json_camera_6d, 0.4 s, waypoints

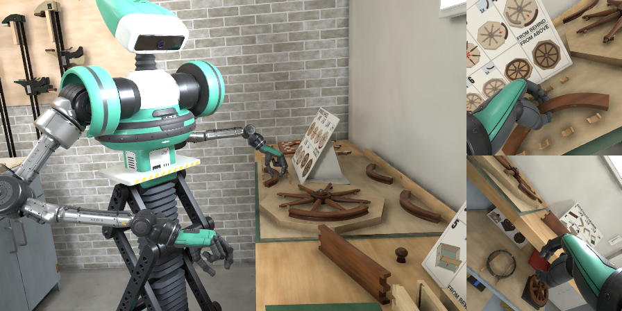R -37 283 937, 46 88 11, 88 -47 3, 26, tips 15 26 124, 24 67 125, 6 67 125, -10 40 66, -21 39 60. L 188 80 1609, 10 99 7, -99 9 10, 20, tips 15 -30 124, 23 -66 125, 6 -66 125, -10 -40 65, -21 -39 59. Base. Camera 1344, -7 -97 -23
{"right": {"position": [-0.037, 0.283, 0.937], "rotation": [-0.081, -0.082, 0.993, 0.882, -0.469, 0.033], "gripper": 0.026, "thumb": [0.015, 0.026, 0.124], "index": [0.024, 0.067, 0.125], "middle": [0.006, 0.067, 0.125], "ring": [-0.010, 0.040, 0.066], "little": [-0.021, 0.039, 0.060]}, "left": {"position": [0.188, 0.080, 1.609], "rotation": [-0.091, 0.077, -0.993, -0.991, 0.094, 0.098], "gripper": 0.020, "thumb": [0.015, -0.030, 0.124], "index": [0.023, -0.066, 0.125], "middle": [0.006, -0.066, 0.125], "ring": [-0.010, -0.040, 0.065], "little": [-0.021, -0.039, 0.059]}, "base": [0.000, 0.000, 0.000]}

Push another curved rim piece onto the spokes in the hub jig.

{"right": {"position": [-0.037, 0.284, 0.937], "rotation": [-0.081, -0.083, 0.993, 0.883, -0.469, 0.033], "gripper": 0.026, "thumb": [0.015, 0.027, 0.124], "index": [0.024, 0.067, 0.125], "middle": [0.006, 0.068, 0.125], "ring": [-0.010, 0.041, 0.066], "little": [-0.021, 0.039, 0.060]}, "left": {"position": [0.189, 0.071, 1.605], "rotation": [-0.091, 0.073, -0.993, -0.991, 0.093, 0.098], "gripper": 0.004, "thumb": [0.016, -0.046, 0.119], "index": [0.023, -0.057, 0.123], "middle": [0.006, -0.059, 0.122], "ring": [-0.010, -0.040, 0.061], "little": [-0.021, -0.039, 0.055]}, "base": [0.000, 0.000, 0.000]}
